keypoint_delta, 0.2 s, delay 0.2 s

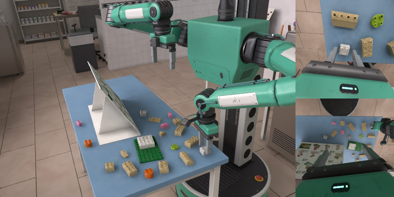R 45 319 1005, 0 100 0, 56 0 -83, 110. L 190 615 814, 1 100 1, -28 0 96, 48. Base. Camera 645, -3 43 90, 100 6 0

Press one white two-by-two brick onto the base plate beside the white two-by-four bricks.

R500500500 L500509500499499500500499500 B500500500
